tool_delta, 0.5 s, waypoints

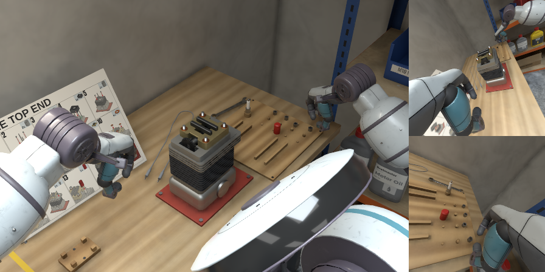R 342 925 1153, -1 100 -1, -25 1 97, 10, tips 24 36 134, 26 80 135, 9 54 93. L -194 739 718, -1 100 0, -27 0 -96, 12, tips 24 -35 134, 26 -81 136, 9 -54 93. Base. Camera 1786, -1 65 76, 100 1 0

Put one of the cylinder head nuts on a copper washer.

R490504506499499501499t500500499i500499500m500500500 L500500500t500501500m500500500 B500500500
